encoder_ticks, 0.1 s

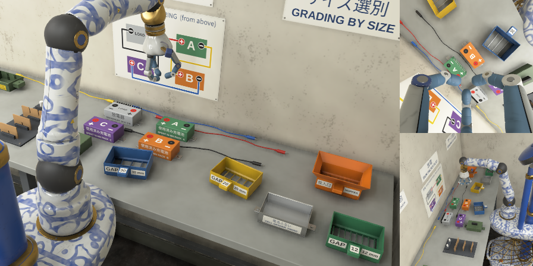R joints -11 10 -19 83 -3 84 -117, 477 -80 1136, 6 -11 -99, -34 93 -12, 22, tips 0 -19 132, 17 10 132, -17 10 132. Torso joints 473. Base. Camera -572 -617 1690, 79 30 -54, 39 -92 6
1920,2158,1829,2997,2010,3002,712,22,0,-19,132,17,10,132,-17,10,132,473,0,0,2048

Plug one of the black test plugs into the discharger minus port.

1946,2250,1965,3064,2056,2828,742,23,0,-19,132,16,10,132,-16,10,132,473,0,0,2048
